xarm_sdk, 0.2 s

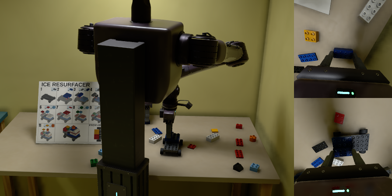R 308 -29 71, 0 0 -100, -97 -24 0, 57. L 510 176 31, 0 0 -100, 83 55 0, 62. Base. Camera -1173 -545 852, 86 36 -36, 39 -92 0
right.set_servo_cartesian([307.7, -29.3, 71.5, -180.0, 0.1, -76.4])
right.set_gripper_position(439)
left.set_servo_cartesian([510.4, 175.7, 31.1, 180.0, 0.1, 123.6])
left.set_gripper_position(478)
base.move(0.0, 0.0, 0.0)

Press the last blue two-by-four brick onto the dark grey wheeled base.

right.set_servo_cartesian([307.6, -29.9, 68.2, -179.9, 0.1, -76.3])
right.set_gripper_position(339)
left.set_servo_cartesian([511.0, 175.1, 30.1, 180.0, 0.1, 123.7])
left.set_gripper_position(339)
